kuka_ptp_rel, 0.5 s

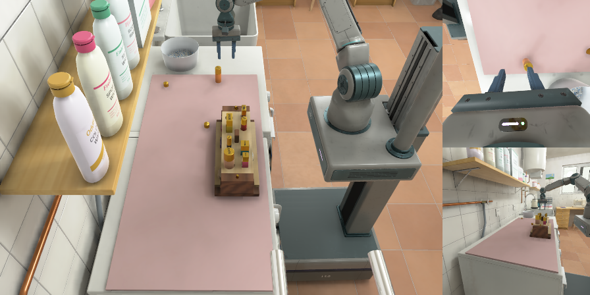R joints -101 -57 -116 87 -46 71 80, 483 -360 151, -1 12 -99, 100 2 0, 47. Torso joints 583. Base. Camera 524 942 1038, -1 -66 -75, -100 2 -1

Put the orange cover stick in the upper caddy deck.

PTP_REL {A1 -5.75, A2 -2.54, A3 -3.47, A4 -2.95, A5 -6.11, A6 -2.42, A7 -0.13}
